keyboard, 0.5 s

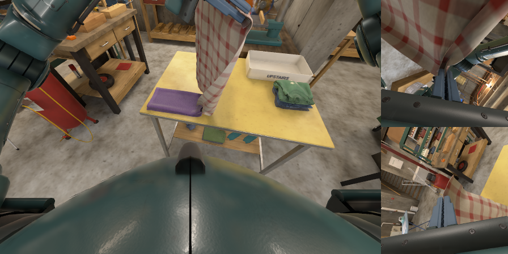R 44 -16 553, -79 38 48, 60 65 47, 2. L 88 66 298, 88 43 -18, 45 -89 6, 3. Base. Head 0 54. Camera 1325, 0 81 58, 100 0 0

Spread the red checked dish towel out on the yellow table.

R> a5 w9 x2 L> a4 w9 q1 B -10 -2 -0.3
